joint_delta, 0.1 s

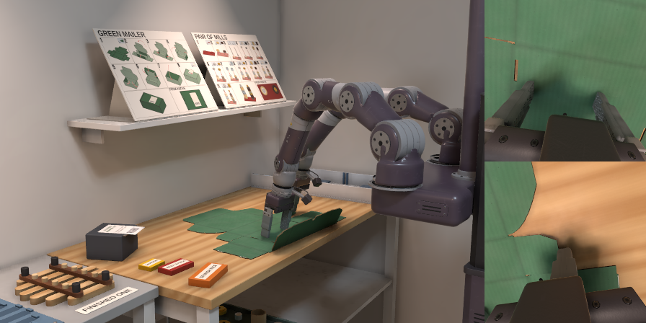R joints 2 66 12 62 2 28 -2, 617 -202 26, 21 1 -98, -1 -100 -1, 0. L joints -20 55 21 76 -11 18 29, 526 34 17, 19 0 -98, -1 -100 0, 94. Torso joints 787. Base. Camera -543 1563 574, 61 -77 -18, -79 -62 0

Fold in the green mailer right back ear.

R521481498502645536372500 L502518503491505490496501 T499 B500500500
